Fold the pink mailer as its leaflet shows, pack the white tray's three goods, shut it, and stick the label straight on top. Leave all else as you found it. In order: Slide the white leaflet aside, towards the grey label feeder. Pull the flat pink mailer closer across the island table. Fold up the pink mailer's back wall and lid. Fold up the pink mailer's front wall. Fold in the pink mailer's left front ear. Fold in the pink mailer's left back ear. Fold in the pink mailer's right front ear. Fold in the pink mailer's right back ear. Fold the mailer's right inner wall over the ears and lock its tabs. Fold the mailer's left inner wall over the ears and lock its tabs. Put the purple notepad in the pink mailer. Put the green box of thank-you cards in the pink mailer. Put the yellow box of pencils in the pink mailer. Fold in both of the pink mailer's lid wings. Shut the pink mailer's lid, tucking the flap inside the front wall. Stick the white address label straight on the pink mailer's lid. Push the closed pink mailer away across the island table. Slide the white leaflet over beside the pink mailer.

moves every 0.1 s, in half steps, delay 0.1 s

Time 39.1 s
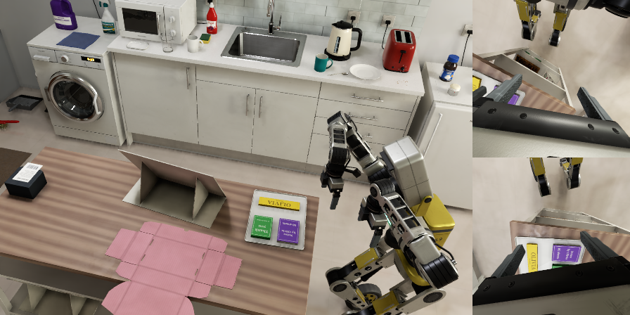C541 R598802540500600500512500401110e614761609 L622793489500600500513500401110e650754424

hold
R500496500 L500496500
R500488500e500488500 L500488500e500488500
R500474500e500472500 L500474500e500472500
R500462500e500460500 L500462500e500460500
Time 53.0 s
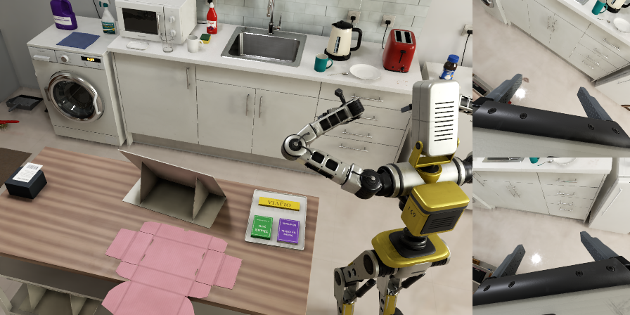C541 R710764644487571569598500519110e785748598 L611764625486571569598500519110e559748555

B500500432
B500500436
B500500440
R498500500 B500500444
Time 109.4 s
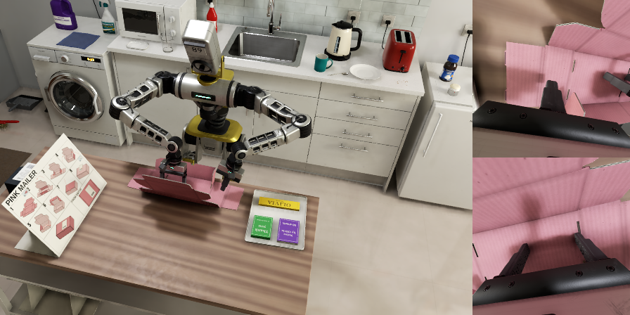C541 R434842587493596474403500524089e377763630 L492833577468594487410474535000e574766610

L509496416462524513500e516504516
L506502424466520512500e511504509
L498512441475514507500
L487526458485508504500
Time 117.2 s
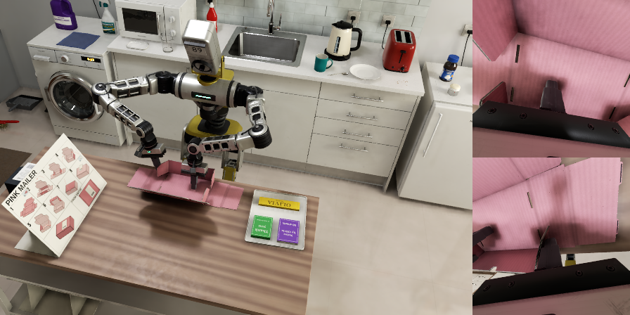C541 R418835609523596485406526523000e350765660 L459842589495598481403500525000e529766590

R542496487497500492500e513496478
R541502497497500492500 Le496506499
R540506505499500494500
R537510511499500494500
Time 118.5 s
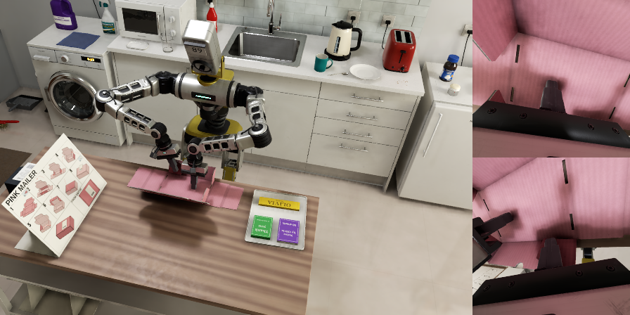C541 R436837611532593483409535523000e356768651 L459842589495598481403500525000e529765590

R451484471503500508500
R429486475502500512500
R421496488502500514500
R418500495503500510500
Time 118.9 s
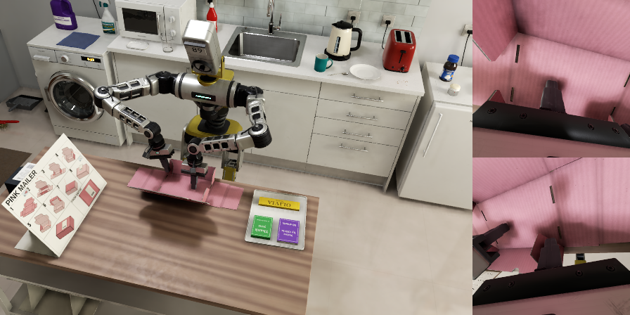C541 R425834607526595484407529523000e353765654 L459842589495598481403500525000e529765590

R416496491499498506500
R424494478492496503500
R438496462482492502500e485498536
R447498443471486502500e488500529
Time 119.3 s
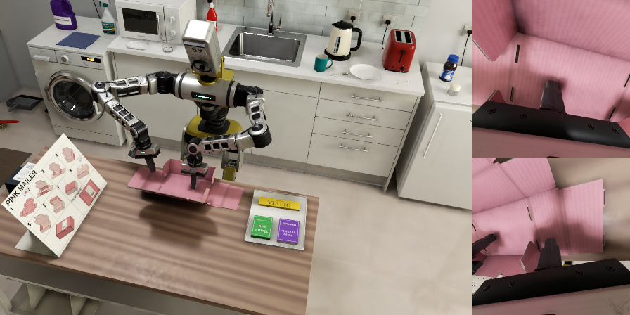C541 R409833604523595481406526520000e348765664 L459842589495598481403500525000e529765590

R447498426463480503500e491510523
R448500421459480503500e491514523
R450502421457480502500e494514517
R462508435467484504500
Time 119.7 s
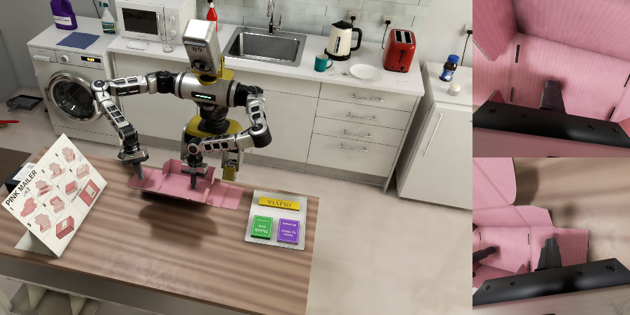C541 R398832590525588459404527500000e346766670 L459842589495598481403500525000e529765590

R478518449480490501500
R500532458488496500500
R511546461
R520538472
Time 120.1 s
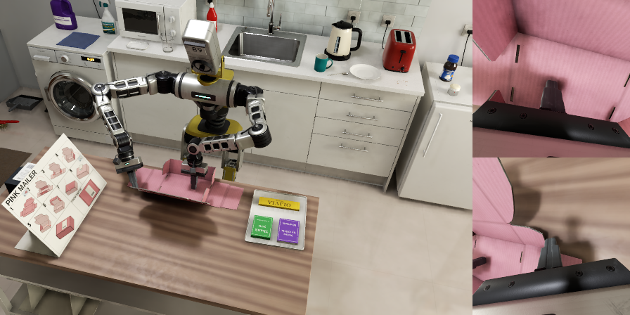C541 R395837579527581448404525490000e347770668 L459842589495598481403500525000e529765590

R524518483
R522498499
R524486515500498498500
R531478526
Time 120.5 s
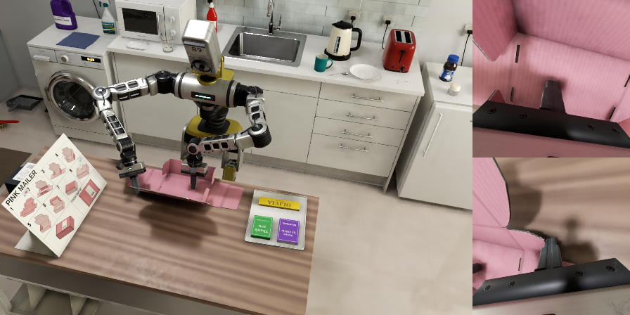C541 R397840577525582448403524491000e348772663 L459842589496598481403500525000e529765590

R540476532
R550478531
R559482530
R555486523e506490485
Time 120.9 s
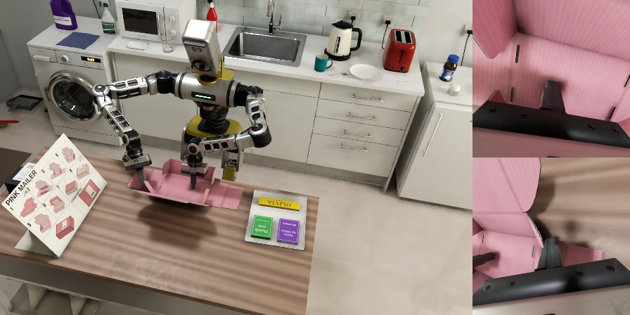C541 R405834584527581448404525490000e347770667 L459842588495598481403500525000e529765590

R558490522
R558496508500500500500
R555500493498500500500
R549506482496500499500
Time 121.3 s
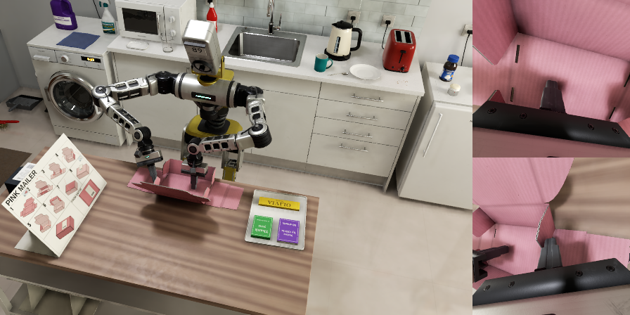C541 R417832587527581448404525490000e349769662 L459842588495598481403500525000e529765590

R542510473496500497500
R532516468496502497500
R525522463496502499500
R517524464496500499500
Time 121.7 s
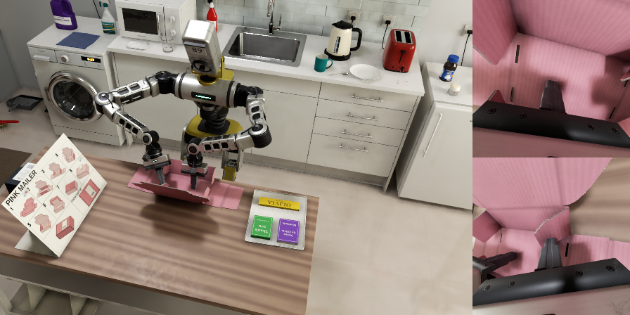C541 R426834582527579445404525490000e354773654 L459842588495598481403500525000e529765590

R510524467496500499500
R503518478e510504487
hold
R499504496
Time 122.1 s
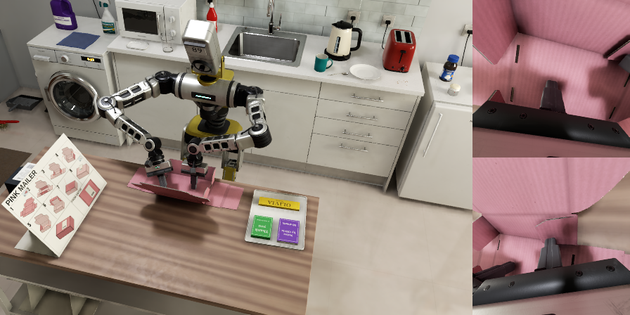C541 R428838577527578443404525489000e357776649 L459842588495598481403500525000e529765590

hold
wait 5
R499504496
R499506494
hold
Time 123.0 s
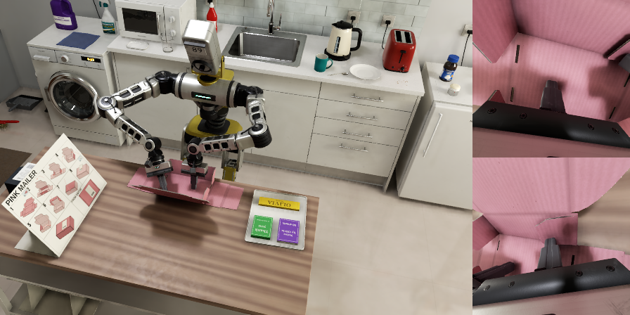C541 R428838577527578443404525489000e357775649 L459842588495598481403500525000e529765590

hold
R496500501
R483486524504500501500
R466470546508500501500
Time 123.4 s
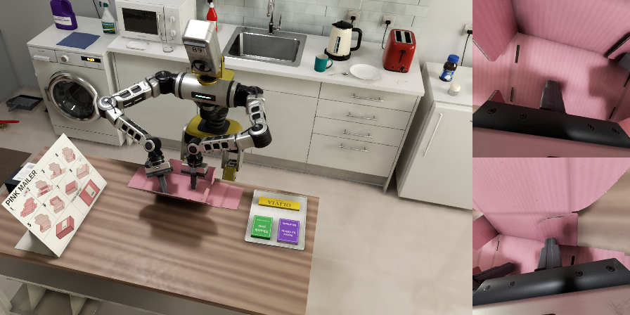C541 R427838577527578443404525489000e357775649 L459842588495598481403500525000e529765590

R443472551508498501500
R430478543508498501500
R431474533e465470568
R440460526504498501500
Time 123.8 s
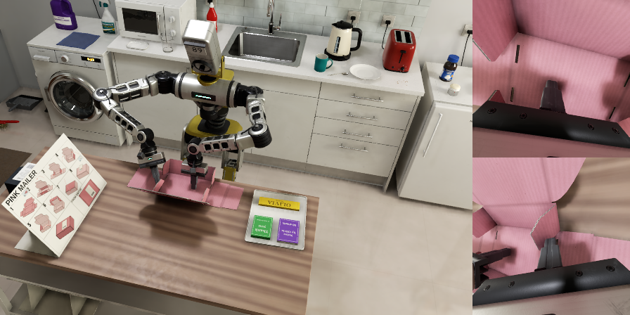C541 R417832587526581447404525490000e349770661 L459842588495598481403500525000e529765590

R447436523
R455424520
R474446511
hold
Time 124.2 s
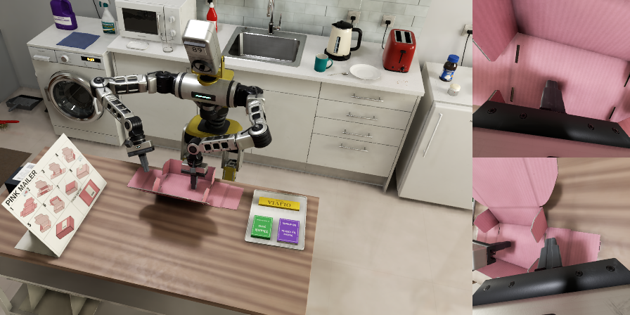C541 R406819593527581448404525489000e344764675 L459842588495598481403500525000e529765590

hold
hold
R468518516517512508500
R437532534534524517500
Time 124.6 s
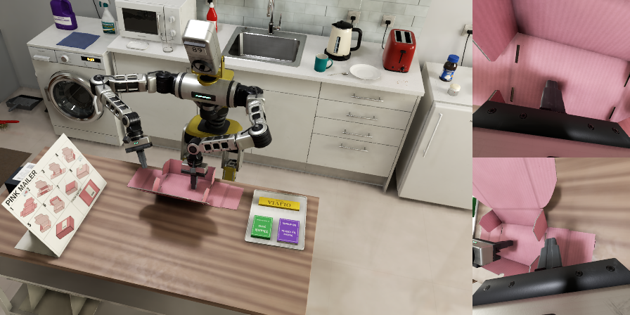C541 R405817593527581449404525489000e344764676 L459842588495598481403500525000e529765590

R424538540542528520500
R424540540542528520500e503490490
R433542538538524519500e504488488
R443542531532520516500
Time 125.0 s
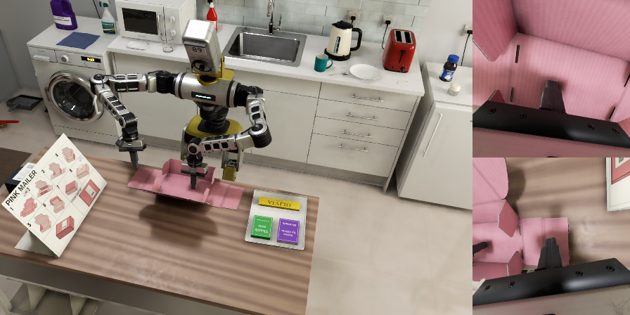C541 R390824602508595469402512512000e344762676 L459842588495598481403500525000e529765590

R461546521523514511500
R477552509513508506500
R490558503506504503500
R498558500
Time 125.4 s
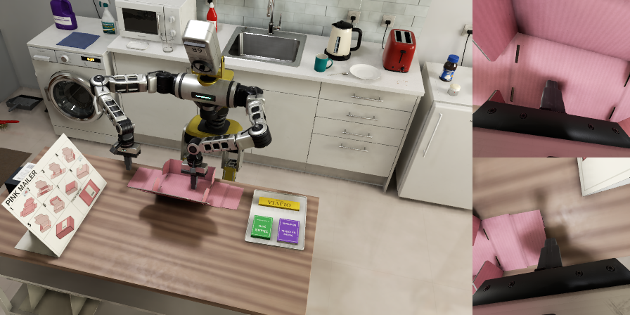C541 R382833607497599486403501524000e345763673 L459842588495598481403500525000e529765590

R498548498
R500534498
R507516495
R513506494
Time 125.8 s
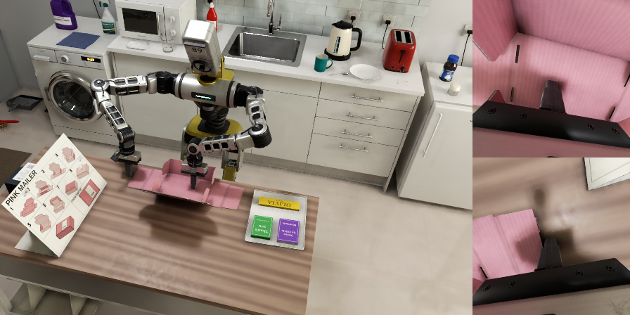C541 R382843607497599486403500525000e345766671 L459842588495598481403500525000e529765590

R519506492
R521506493
hold
R511506495
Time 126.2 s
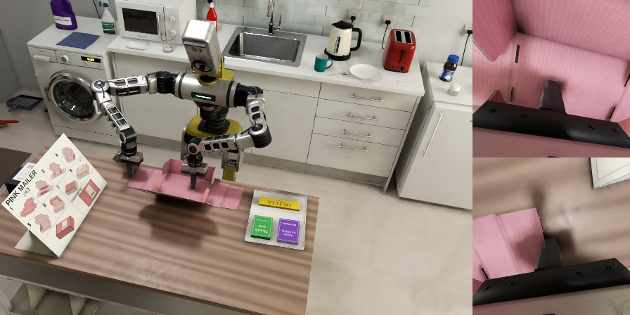C541 R384843606496599486403499525000e346766669 L458842588495598481403500525000e529765590

hold
hold
R511496495
R509486495
R511476495
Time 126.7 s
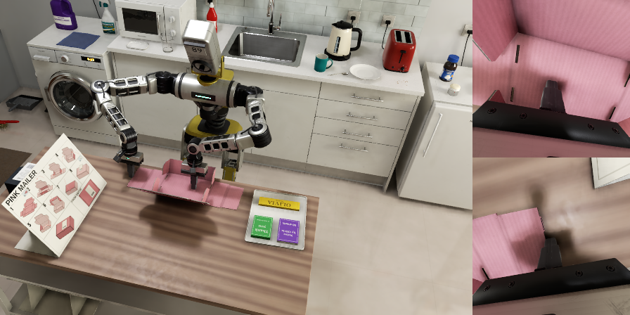C541 R384843606495599487403499525000e346766669 L458842588495598481403500525000e529765590

R515470494
R519468492
R523466491
R530468490
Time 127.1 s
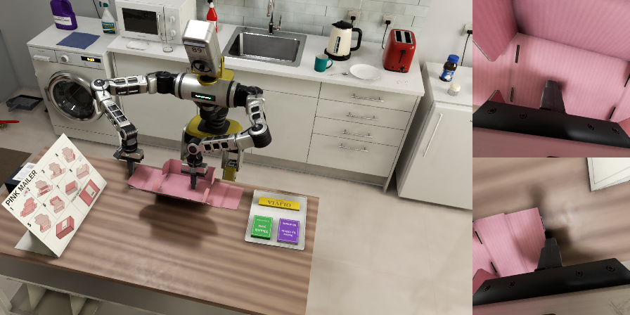C541 R385837606495599487403499525000e346764669 L458842588495598481403500525000e529765590

R534472490e509484481
R540478487e511482475
R546486486
R552494485
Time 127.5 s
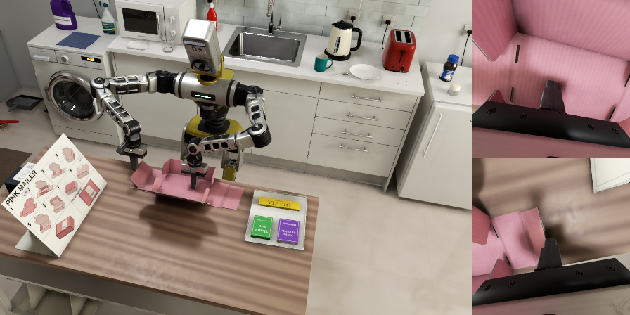C541 R390830605495599486403499525000e348761666 L458842588495598481403500525000e529765590

R555498483
R555502483
R552510485
R548520486
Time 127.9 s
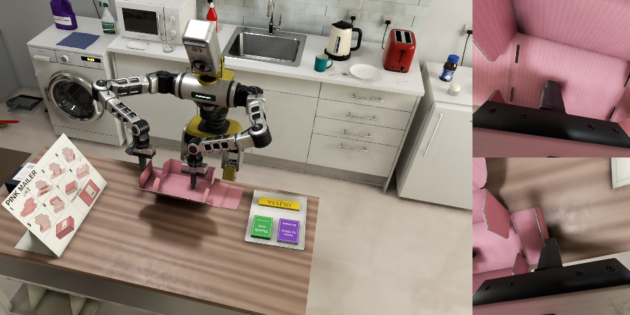C541 R401828602496599486403500525000e352760658 L458842588495598481403500525000e529765590

R542526487
R525520491
hold
hold
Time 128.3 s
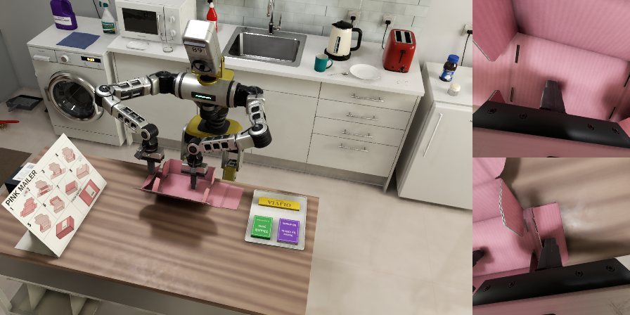C541 R410832600496599486403500525000e356761650 L458842588495598481403500525000e529765590

hold
hold
R494500499
R465488505
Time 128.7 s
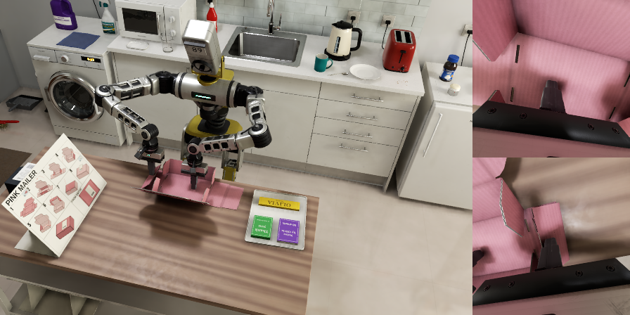C541 R410832600497599486403500525000e356761650 L458842588495598481403500525000e529765590

R434476513
R415480519e463490570
R415494519501500496500
R436510512498500486500
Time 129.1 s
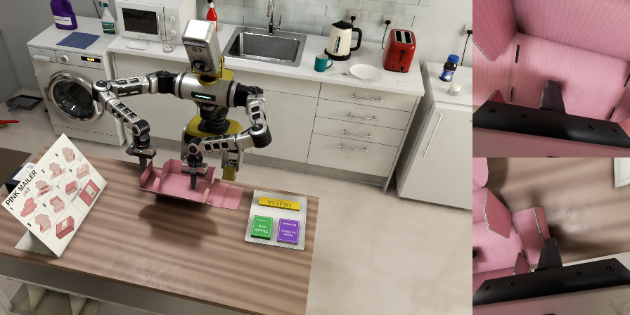C541 R398828603497599486403500525000e350760661 L458842588495598481403500525000e529765590

R463522507495500475500
R482528502492500469500
R490532499491500464500
R494534499491500464500
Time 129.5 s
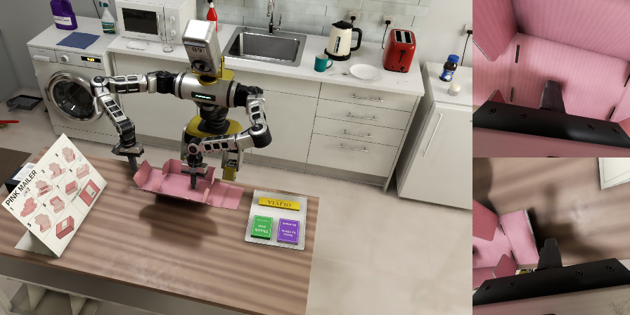C541 R389832605513598482404517524000e345764675 L458842588495598481403500525000e529765590

R498534498491500464500
R515534492493500465500
R530534488492500469500
R523522491
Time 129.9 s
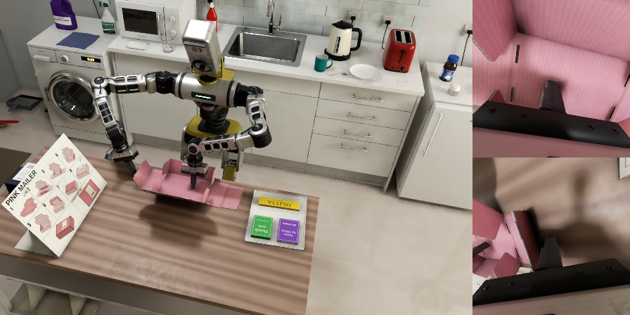C541 R389839605538590476412543522000e343770682 L458842588495598481403500525000e529765590

R509510495499500494500
hold
R498502498
R500502498500500502500
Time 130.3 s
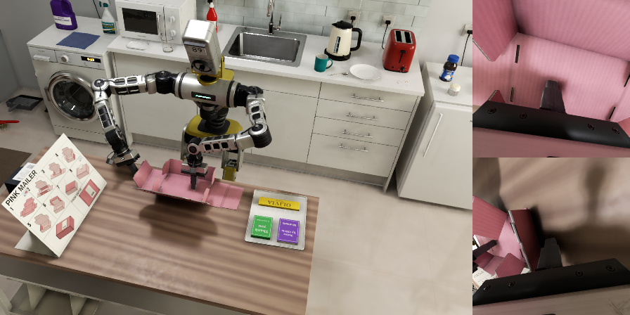C541 R393841604545586474416550521000e343772682 L458842588495598481403500525000e529765590

R517502494501500506500
R532504490504500513500
R530506490507500523500e510484451
R519508492510500532500e514478443
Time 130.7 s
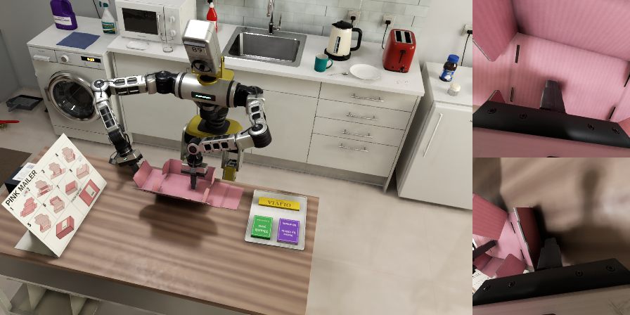C541 R396841603541588475414546522000e344771678 L458842588495598481403500525000e529765590

R513508494509500536500
R509508495509500536500
R507508495509500536500
R509506495509500536500
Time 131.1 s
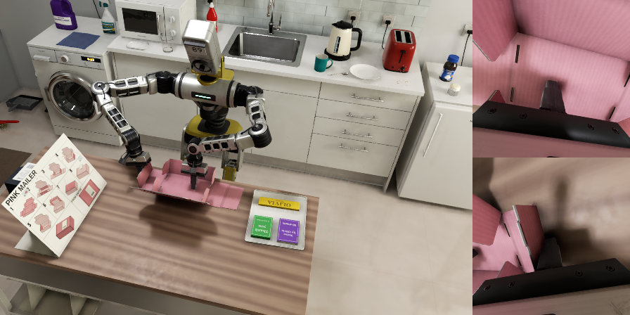C541 R399843603518597481405522524000e347767666 L458842588495598481403500525000e529765590

R506496497507500527500
R508486497504500517500
R513474496503500506500
R519466494
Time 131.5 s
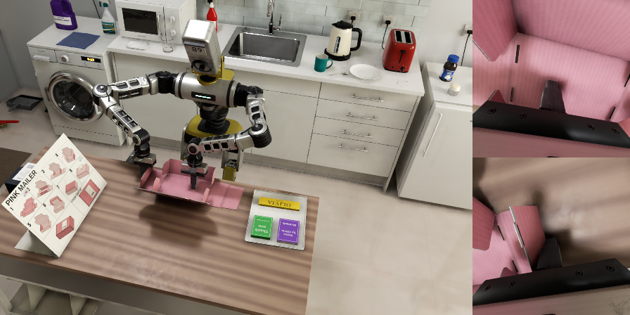C541 R400841602497599486403500525000e352764657 L458842588495598481403500525000e529765590

R523466493
R527470491
R534474490
R538478489e515482482
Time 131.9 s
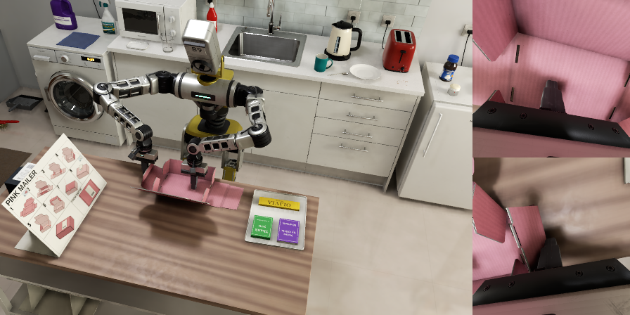C541 R402834602494599487403498526000e353761655 L458842588495598481403500525000e529765590

R542486487
R540494489
R529502492
R519512494
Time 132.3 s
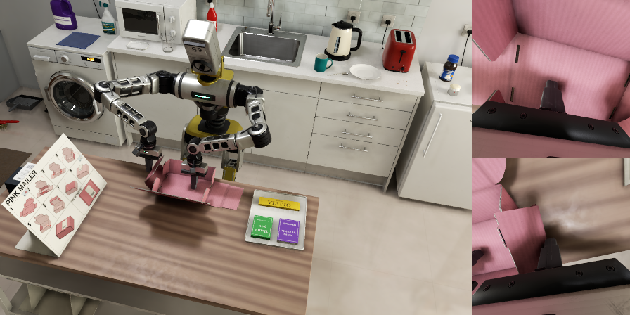C541 R408828600494599486403498525000e356757651 L458842588495598481403500525000e529765590

hold
R509518495499498492540
R501524496491500473540
R493536495484502454528
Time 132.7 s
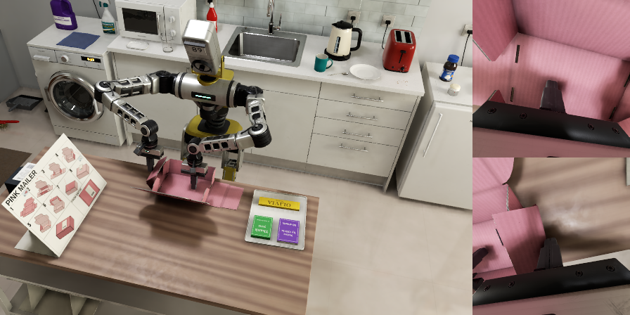C541 R409826600496599486403499525013e356757651 L458842588495598481403500525000e529765590

R480528495479504445500
R478516497475504442500
R478514497475504442500
R476516497477504445500
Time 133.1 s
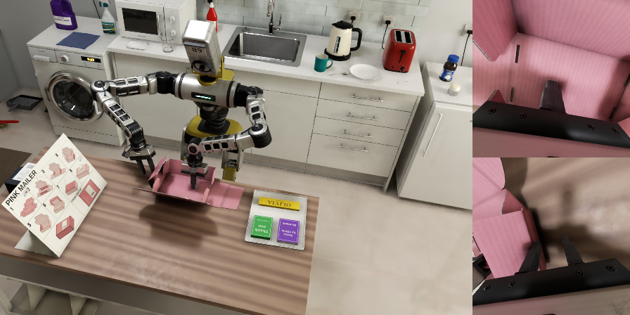C541 R406832600531591472411538524041e346767670 L458842588495598481403500525000e529766590

R476514497479504447500
R478514495478504451500 L502522498
R482510496484504468500 L502490498
R492506497494502487500 L504446499500500500510
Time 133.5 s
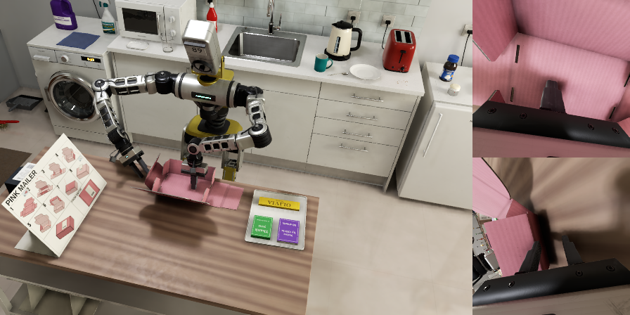C541 R402835600561567457433572517041e343775686 L458842588495598481403500525000e529765590

L506406497497504504506
L508396497495508507508
L513420494489522519500
L517446492482538532540
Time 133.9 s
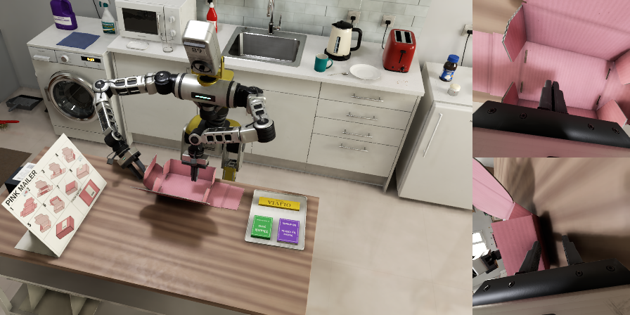C541 R400835599564562455438577516041e343776688 L460826588492598480404498527004e534758591

L519466490477548539540e619512534
R500500500 L519476492474552543540e623526546
L519484492474552543540e617534558
L519488492476550541522e605534564
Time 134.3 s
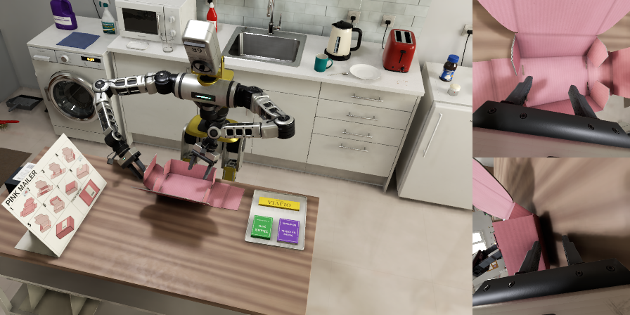C541 R401835599564562455438576516041e343776688 L463817586459587473421481558084e557759598

L517492492479546538500
L513492494479540534500
L513494494482536532500
L511494493484532528500
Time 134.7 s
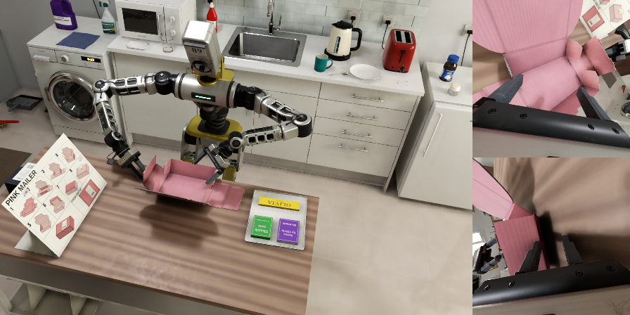C541 R400835599564562455437576516041e343776688 L467815585429568480452475584106e576765611

L511494491485528524500
L509496493485528522500
L509496495485530524500e512552520
L509496495484532526500e508564519
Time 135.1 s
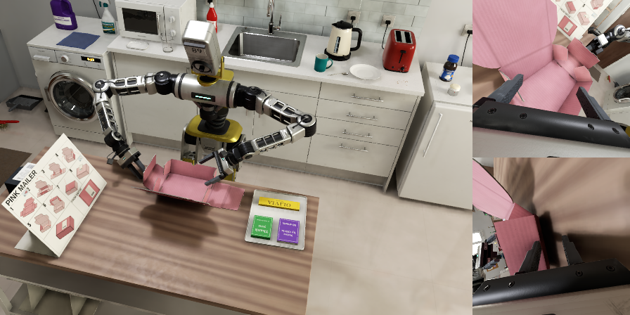C541 R400835599564562455437576516041e343776688 L470814583415551490476477594106e581771617

L511496495482534528500e500562514
L508500497480536530500e489560505
L506506497479542536500e475562491
L498518498479540536500
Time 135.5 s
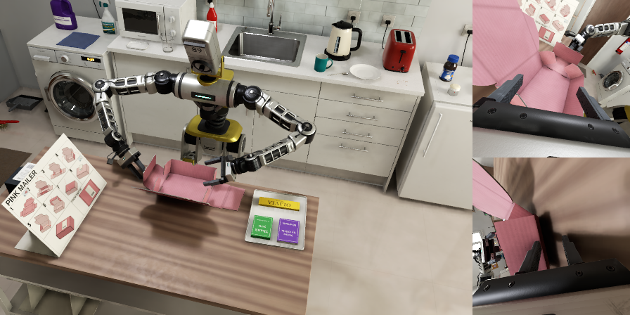C541 R400836599564562455438576516041e343776687 L472813582406533507503487599106e581783620

L480538501487526524500
L473546507492512511500
L481530506
hold
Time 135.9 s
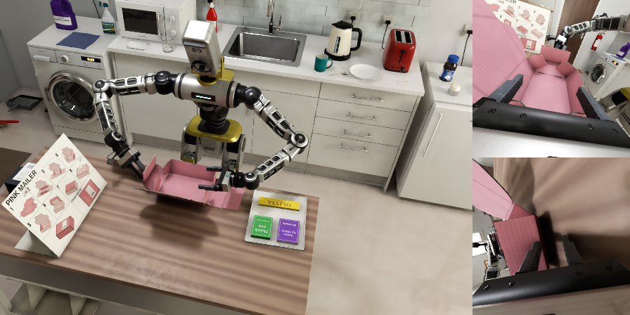C541 R400836599564562455437576516041e343776688 L469820582405517524525500597106e574795616

hold
hold
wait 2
R502498502 L502498502
L501498504
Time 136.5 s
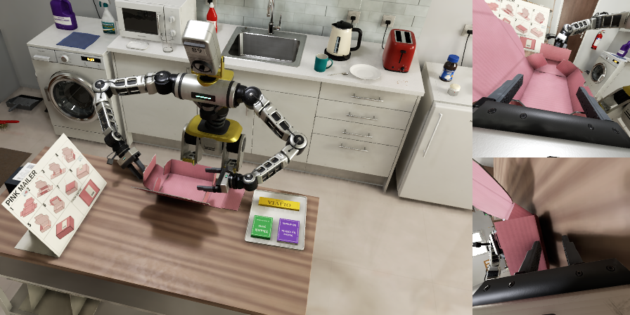C541 R400835599564562455437576516041e343776688 L468821583405517524525500597106e573796616

hold
hold
L506500497
L511502493500502500500
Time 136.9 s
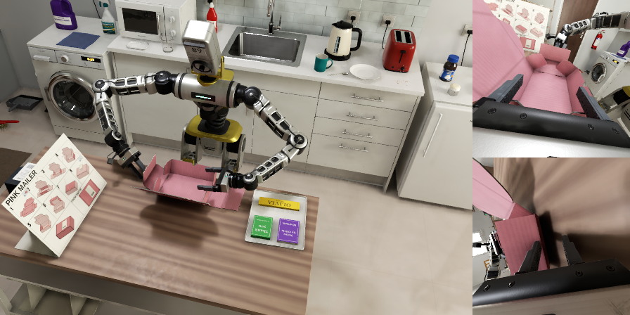C541 R401835600564562455437576516041e343776688 L468821583405517524525500597106e574795616

L509512495
L502520498
L501518506
L503522508502500498490
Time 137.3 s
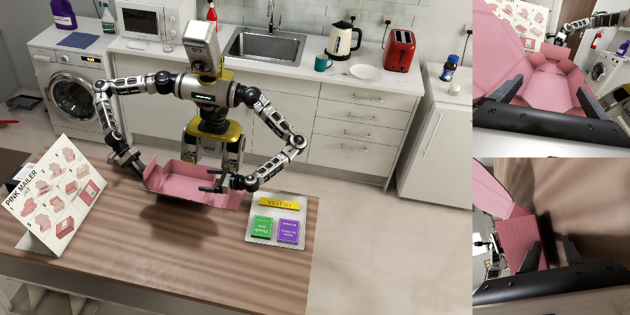C541 R401835600564562455437576516041e343776688 L470822582405517525526502597106e573796617

L503524508
L501526508504500497483
L501530506
L499530504502500498483
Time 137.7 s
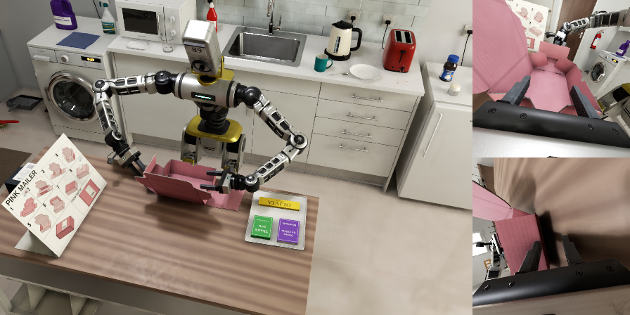C541 R401835600564562455437576516041e343776688 L470823584405517525525501597079e574796617

L500534502
L500534502503500496485
L499540504503500496500
L500538502503500496482
